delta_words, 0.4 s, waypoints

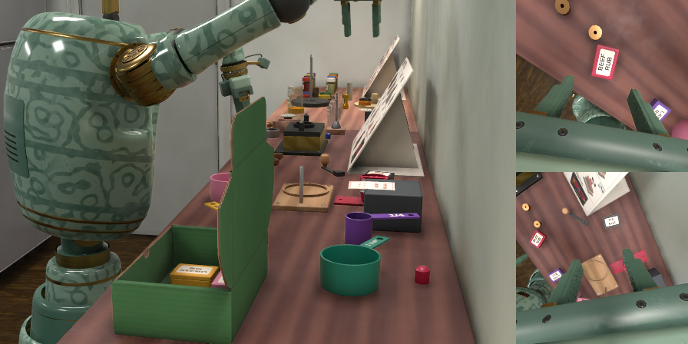R 237 74 1676, 9 98 17, 91 -1 -42, 56. L -31 310 1839, 21 98 5, 25 0 -97, 75. Base. Camera 438, 0 24 97, 100 0 0

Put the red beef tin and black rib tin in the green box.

R right 20 down 80 away 10 tipaway 0 open 39 L right 32 down 20 away 4 tipaway 0 close 5 B500500500
